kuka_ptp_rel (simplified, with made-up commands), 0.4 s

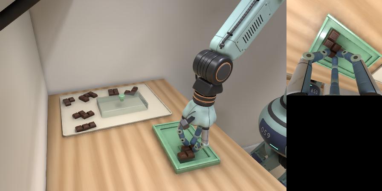R joints -12 22 108 -6 36 100, 458 97 40, 9 -1 -100, 12 -99 2, 16, tips 0 -20 147, 10 11 147, -10 9 148. Torso joints 244. Base. Camera 727 559 484, -21 -85 -48, -97 23 2

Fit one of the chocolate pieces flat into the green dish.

PTP_REL {A1 0.08, A2 0.80, A3 0.31, A4 -0.12, A5 -1.10, A6 0.08}
GRIP(1.4)
